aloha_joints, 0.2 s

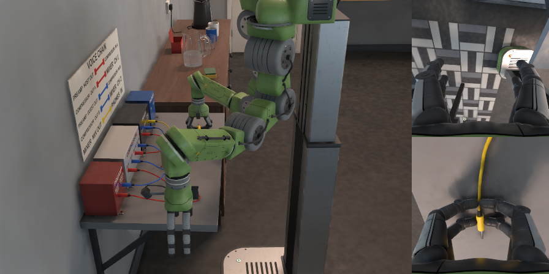R joints 40 -18 23 97 134 126 93, 316 -421 -2, 0 0 -100, 100 4 0, 0, tips 19 -10 131, 18 6 131, -18 13 130, -18 -13 130. L joints 54 -15 82 46 118 151 154, 332 503 210, 0 0 -100, 0 -100 0, 126, tips 18 74 147, 18 -74 147, -18 -74 147, -18 74 147. Torso joints 747. Base. Camera 237 1368 962, 2 -87 -48, -100 -1 -3
[0.936, -0.254, 1.427, 0.795, 2.064, 2.638, 2.689, 1.00, 0.018, 0.074, 0.147, 0.018, -0.074, 0.147, -0.018, -0.074, 0.147, -0.018, 0.074, 0.147, 0.695, -0.308, 0.394, 1.696, 2.347, 2.200, 1.629, 0.00, 0.019, -0.010, 0.131, 0.018, 0.006, 0.131, -0.018, 0.013, 0.130, -0.018, -0.013, 0.130, 0.747, 0.000, 0.000, 0.000]

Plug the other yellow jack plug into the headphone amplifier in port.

[0.936, -0.254, 1.428, 0.795, 2.064, 2.639, 2.689, 1.00, 0.018, 0.074, 0.147, 0.018, -0.074, 0.147, -0.018, -0.074, 0.147, -0.018, 0.074, 0.147, 0.695, -0.309, 0.392, 1.697, 2.349, 2.195, 1.631, 0.00, 0.019, 0.009, 0.117, 0.018, -0.021, 0.108, -0.018, -0.013, 0.111, -0.018, 0.013, 0.111, 0.747, 0.000, 0.000, 0.000]
